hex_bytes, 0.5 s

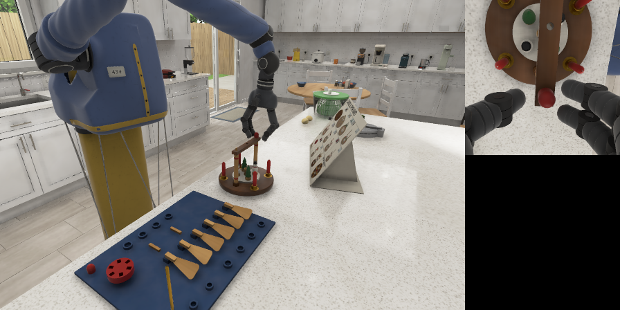R 101 351 969, -9 100 2, -84 -8 54, 37, tips 0 -30 177, 15 30 178, -15 28 178. Base. Camera 530, 0 42 91, 100 0 0

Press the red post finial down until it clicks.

8197D3BA18DA79A80CC06800800800800800800800800800800800800
